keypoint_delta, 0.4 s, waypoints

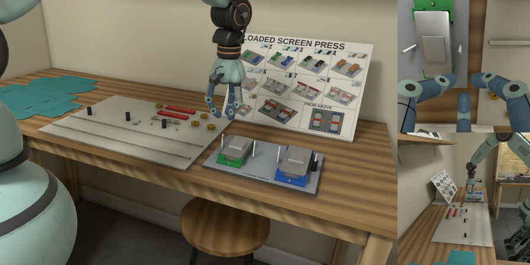R 80 317 806, 1 100 1, -58 0 81, 21, tips 0 -19 147, 16 9 147, -16 10 146. Base. Camera 424, 1 42 91, 100 -3 0

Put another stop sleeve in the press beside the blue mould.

R363527584487500495509500506t500500500i500500500m500500500
